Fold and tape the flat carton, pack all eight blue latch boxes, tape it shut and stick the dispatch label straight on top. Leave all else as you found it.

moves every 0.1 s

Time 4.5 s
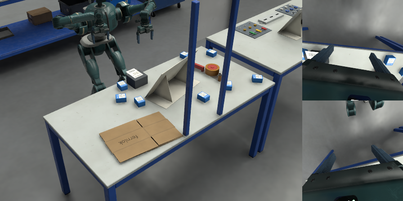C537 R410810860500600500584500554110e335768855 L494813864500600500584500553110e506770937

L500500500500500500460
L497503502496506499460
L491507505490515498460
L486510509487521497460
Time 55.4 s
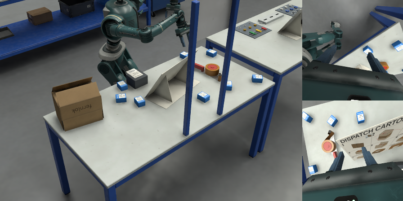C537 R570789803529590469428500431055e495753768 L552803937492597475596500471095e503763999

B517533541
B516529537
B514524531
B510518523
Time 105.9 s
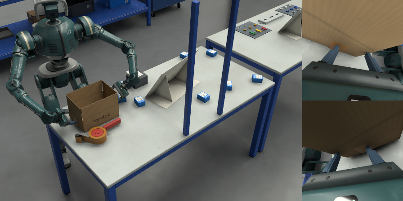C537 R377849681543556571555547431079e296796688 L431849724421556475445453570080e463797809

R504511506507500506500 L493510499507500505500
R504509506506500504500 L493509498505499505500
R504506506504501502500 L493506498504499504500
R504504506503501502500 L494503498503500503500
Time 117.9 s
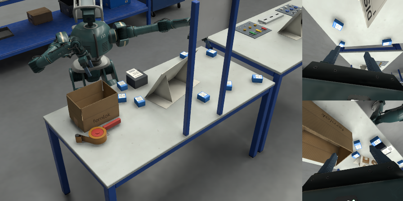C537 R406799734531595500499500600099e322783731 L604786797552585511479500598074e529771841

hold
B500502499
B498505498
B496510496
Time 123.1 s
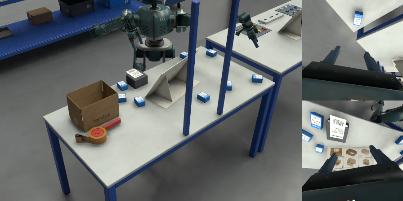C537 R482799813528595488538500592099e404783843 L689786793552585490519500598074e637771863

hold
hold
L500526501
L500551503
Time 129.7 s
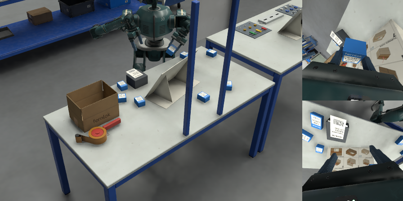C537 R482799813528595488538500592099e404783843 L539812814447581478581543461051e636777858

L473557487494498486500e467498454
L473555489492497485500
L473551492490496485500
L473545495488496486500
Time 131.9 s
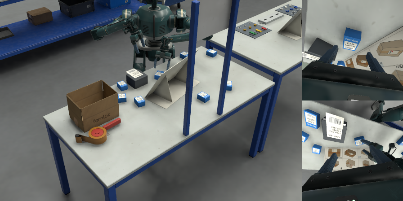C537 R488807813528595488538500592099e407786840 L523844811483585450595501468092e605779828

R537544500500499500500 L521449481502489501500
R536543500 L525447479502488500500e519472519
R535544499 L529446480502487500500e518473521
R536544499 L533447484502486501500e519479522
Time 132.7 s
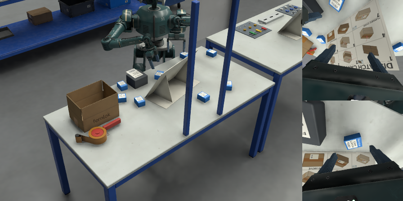C537 R513837812528595488537500593099e425801831 L551800799500588452600505508099e622762846

L553468496503479501500
L558477491504476501500
L560485487503475501500e513503517
L562495483503474501500e512506514
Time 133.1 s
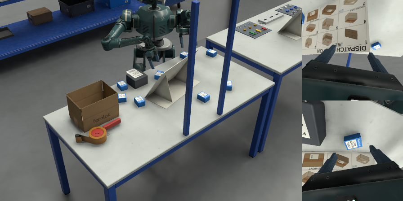C537 R513837813528595488537500593099e424801831 L575790795513590458591506541099e629762854

L562504481504473502500e509507510
L560513480504473502500
L557521480503475501500
L553530482503476500500
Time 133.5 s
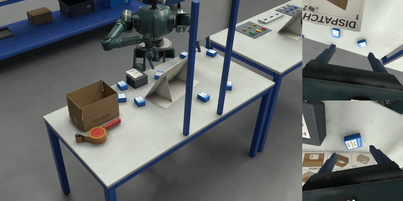C537 R513837813528595488537500593099e424801831 L600794787523593471569505572099e633766857

L549538483503478501500
L544544484502480501500
L542549485502481500500e502512498
L539552486502483500500
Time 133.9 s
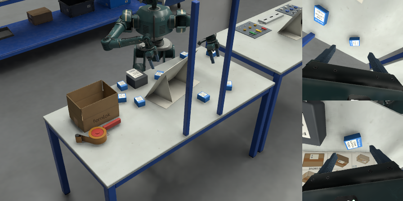C537 R513837812528595488537500593099e424801831 L620812780529594484544502590099e634773857

L537553487502484501500
L535555488502484501500
L533552488501485500500
L520532492500491500500
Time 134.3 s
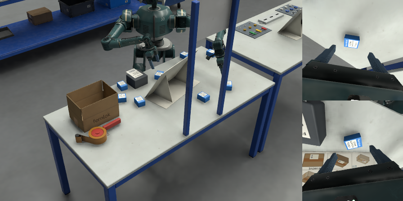C537 R513837813528595488537500593099e424801831 L635834775530595494521500598099e633779852

L507512497
hold
hold
hold
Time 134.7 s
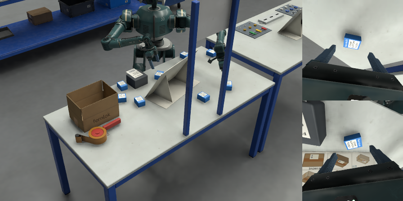C537 R513837812528595488537500593099e424801831 L637837774530595494518500598099e632780851

hold
L499501500
L499501499
hold
hold
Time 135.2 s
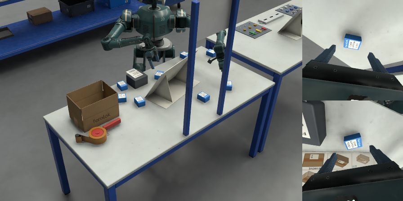C537 R513837812528595488537500593099e424801831 L636837774530595494518500598099e632781851

hold
R503514499 L505514499500499500500
R506528499 L510528498
R508534498 L512534497500498500500e497508494
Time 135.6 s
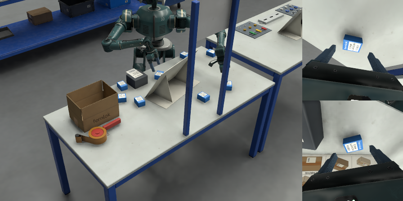C537 R515844812528595489537500593099e425804831 L639845774530595495517500598099e632783851

R508531498 L510531497
R507528498 L509528498500499500500
R507526498 L509526499
R507523497 L508523499
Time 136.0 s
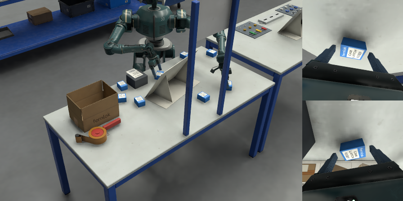C537 R518856811528595489537500593099e428810832 L643856773530595495516500599099e630786848

R506521498 L507520499
R504512498 L504513499
hold
R500500500
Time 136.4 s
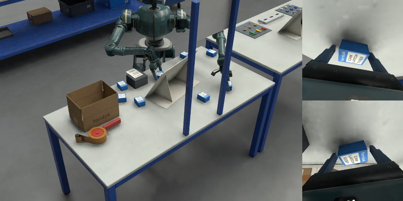C537 R519861810529595488537500593099e430813832 L644861772530595495516500599099e630789847

R500500501500500500460 L500500500500500500460
hold
L500500500
hold
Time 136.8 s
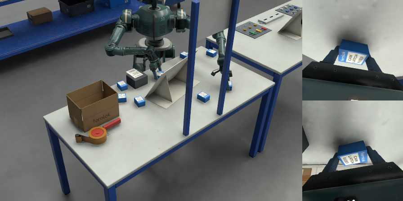C537 R520861811529595488537500593077e430813832 L645861772530595495516500599072e630789847

hold
hold
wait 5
L500499501
hold
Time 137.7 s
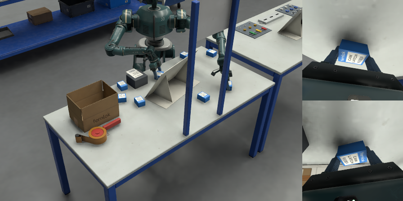C537 R520861811529595489537500593071e430813832 L645861772530595495516500599071e630789847

hold
hold
R496481502500499500500 L496480500500501500500
R493462505500497500500e491479496 L490460500500503500500
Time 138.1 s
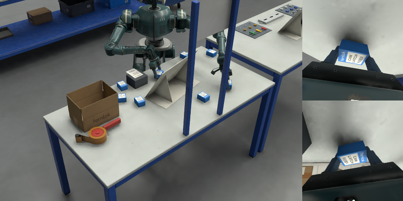C537 R518856811529595489536500593071e429812832 L644855772530595495517500599071e630788848

R490450510500492500500e489473496 L483448501499506500500
R488448515500487500500e488474498 L477447501500509500500
R486446520500482500500e486474500 L471445501500513500500
R484444524500479500500e486474501 L465444500500516500500
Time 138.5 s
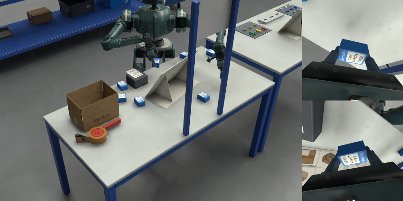C537 R513834818530595495516500599071e424800831 L633833773529595489532501595071e633780852

R483443526500477500500e490473501 L462445501501517500500
R483443527500475500500e491473502 L460446501501518500500e494479497
R482443527500475500500 L459446501500520500500e493477497
R482443527500475500500 L457447500500521500500e491478496
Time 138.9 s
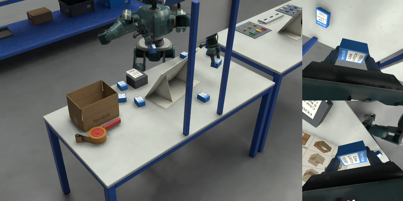C537 R505810830530595505481501598071e420789832 L616810774525595482557500582071e631771852

R481443527501475500500 L454451501500522500500e488480492
R482447525501476500500e497466505 L451455501500522500500e486480490
R489466517500485500500e496473505 L447460501500524500500e484481489
R496487506e498488503 L443466502500527500500e482483488
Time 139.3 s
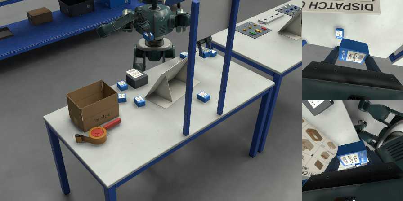C537 R500792838528595513456501590071e418777834 L594791774518595475582500558071e625763848

R500499501501499500500 L438475501500529500500e480486486
L435482502500530500500e479488485
R500499500 L434490503500531500500e478491484
L432496503500532501500e476494482
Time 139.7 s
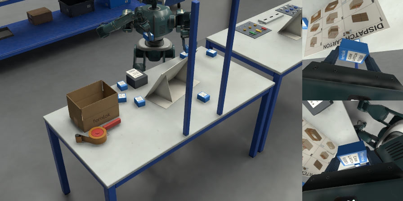C537 R500792838527595514455500589071e418777834 L566785776506595469599499516071e616758842

L431500503500532501500e474497481
L431502503500532500500e471498480
R500500500 L431505504500532500500e468500480
L432508504500532501500e466502480
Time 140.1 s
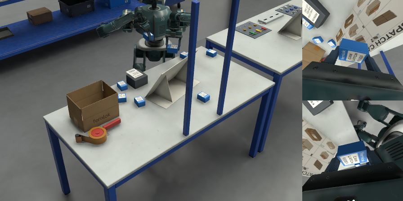C537 R500792838527595514455500590071e418777834 L537786778491595471595500469071e604757834

L432512505500532501500e465505481
L433514505500531500500e461507481
L434516505500530500500e458510482
L434519505500531501500e456512484
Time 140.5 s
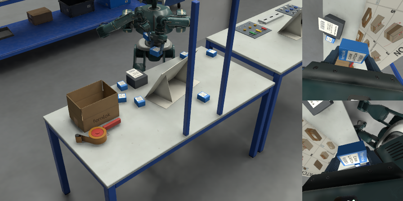C537 R500792838527595514455500590071e418776834 L508793780479595478571500430071e586760826

L436521505500530501500e454514487
L441520504500528501500e452514490
L463512503499518500500
L487504501499506500500
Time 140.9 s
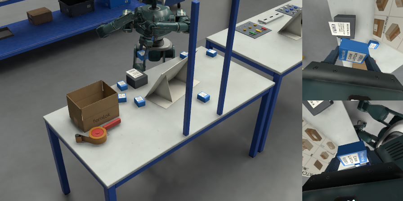C537 R499792838528595514455500590071e418777834 L488799782473595486544500410071e568765822

hold
hold
hold
hold
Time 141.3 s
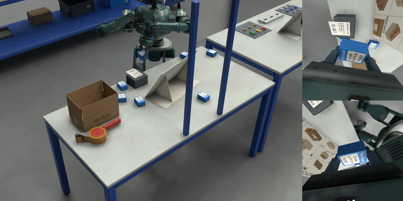C537 R500792838528595514455500590071e418777834 L488799782472595486544500410071e568765822

B501499500
B502497501
B504495501
B506492501
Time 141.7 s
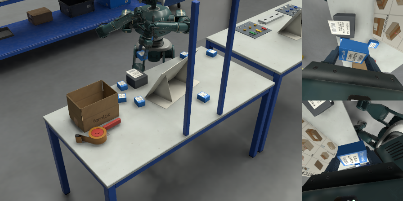C537 R498792837527595514455500589071e417777833 L487799781473595486545500411071e568765821

B508489502
B510486503
B512483503
B515481504
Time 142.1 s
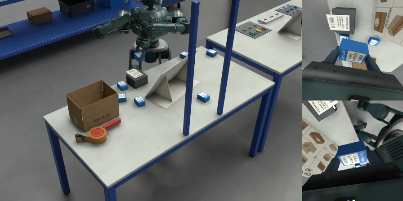C537 R492792832527595514455500589071e412777828 L482799776473595486546500411071e562765818

B516479505
B518476505
B519474505
B521472505
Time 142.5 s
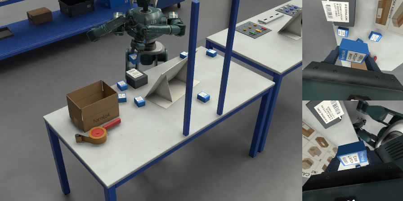C537 R483792825527595515453500588071e403777820 L473799768473595485547500412071e553765812

B523470506
B525468506
B525466507
B526465507
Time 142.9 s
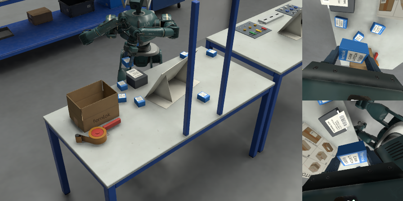C537 R470792814527595515451500587071e391777808 L461799758473595485549500413071e541765803

B528464508
B529463508
B529461508
B529460507
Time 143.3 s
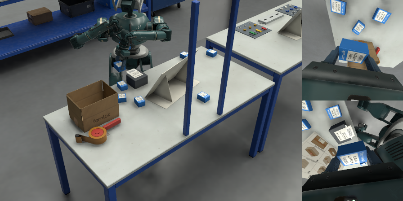C537 R456792802526595516449500586071e377777794 L448799745474595484551500414071e528765792

B530460507
B531460508
B531460509
B530460508
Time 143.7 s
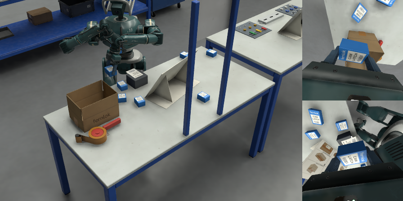C537 R441792788526595516447500585071e362777778 L435799731474595484553500415071e513765780

B530460508
B530460508
B530460508
B529461508
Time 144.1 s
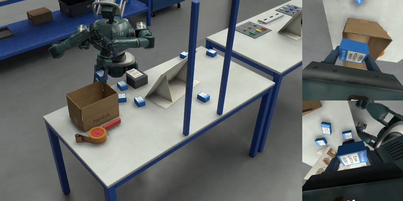C537 R426792774526595517445500584071e348777762 L421799717474595483555500416071e498765768

B528463507
B528464507
B526465507
B525467507
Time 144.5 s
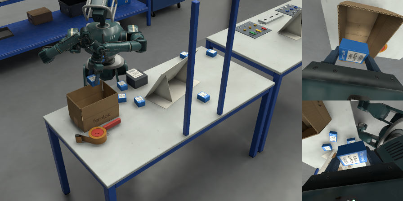C537 R414792761525595518444500583071e335777748 L410799704475595483556500417071e485765756

B524469506
B523470506
B521472506
B519474505
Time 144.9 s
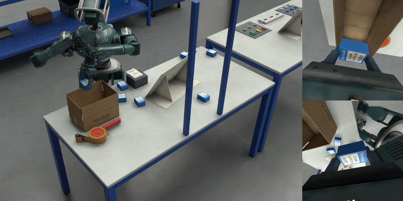C537 R403792750525595518442500582071e325777735 L401799693475595482558500418071e475765747

B517477504
B516479504
B514481504
B512484504
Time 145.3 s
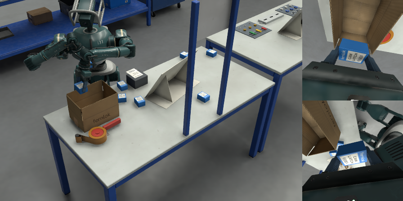C537 R396792743525595518441500581071e318777726 L394799686475595482559500419071e467765740

B510487503
B508490502
B506492501
B503495501
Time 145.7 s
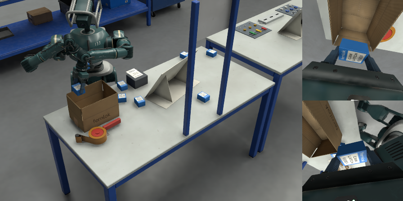C537 R393792739525595519441500581071e314777722 L391799682475595482559500419071e464765736

hold
hold
hold
hold
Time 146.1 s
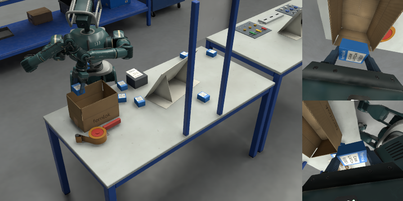C537 R393792740525595518441500581071e314777721 L391799682475595482559500420071e463765736

L500521498
L501543497500499500500
L502554497
L501551497e507523497
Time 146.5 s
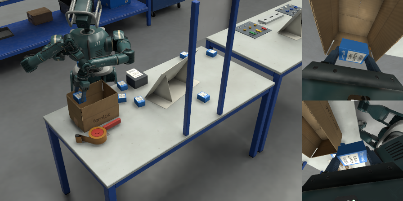C537 R393792739525595518441500581071e314777721 L392817681476595481560500420071e466773734

L501551499e505523497
L500551500e504523498
L500551500
L500548500
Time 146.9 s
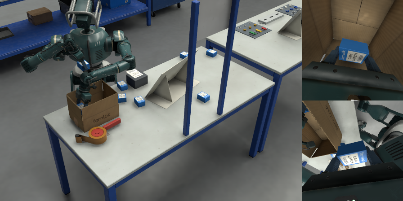C537 R393792739525595518441500581071e314777721 L392839681476595481560500420071e467783733

L500541500
L500535500
L498527499
L496522498
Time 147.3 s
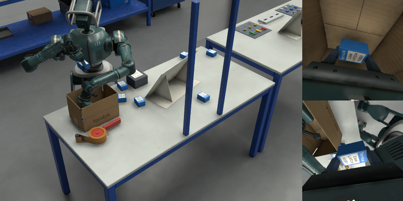C537 R393792739525595518441500581071e314777721 L391853680476595481560500420071e466792733

L495517496
L495515496500500500517e490505498
L496508497
hold
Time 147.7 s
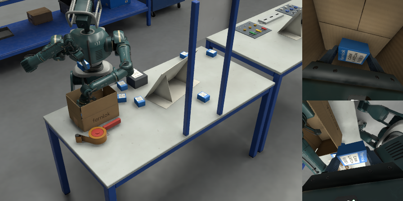C537 R393792740525595518441500581071e314777721 L389858679476595482560500420088e463794732

L500500500
hold
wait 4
L501500500
hold
